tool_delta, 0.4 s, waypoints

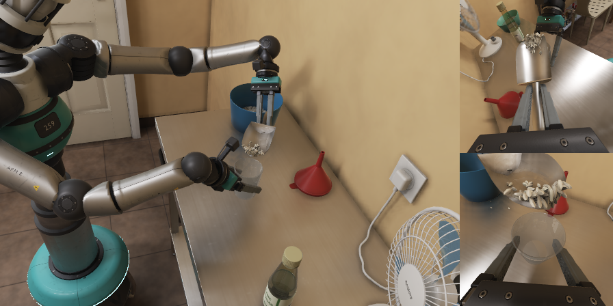R 104 711 686, 59 65 48, 63 0 -77, 70. L 147 621 822, -1 70 -72, -93 26 26, 17. Camera 1634, 5 66 75, 100 -8 0

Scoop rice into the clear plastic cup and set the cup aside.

R500499500500500500494 L505500495497484505485
